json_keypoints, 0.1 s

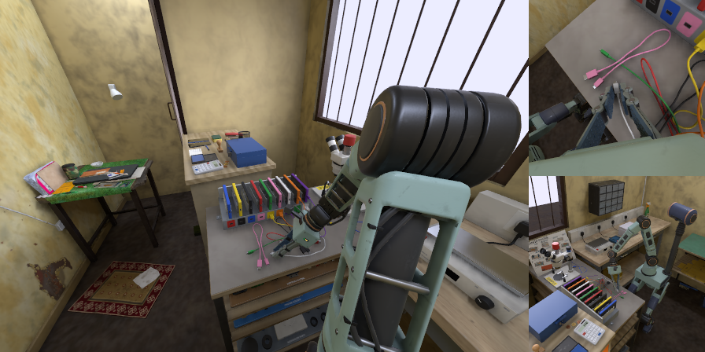R 400 -77 844, 26 48 -84, 88 -47 0, 16. Base. Camera 6 106 1391, 83 -27 -48, -31 -95 0
{"arm": {"points": [369.4, -134.6, 944.7, 384.2, -68.8, 843.8, 416.2, -85.8, 843.9]}, "base": [0.0, 0.0, 0.000]}

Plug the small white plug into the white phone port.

{"arm": {"points": [370.1, -132.9, 942.0, 384.8, -67.1, 841.1, 416.8, -84.2, 841.2]}, "base": [0.1, 0.0, 0.000]}
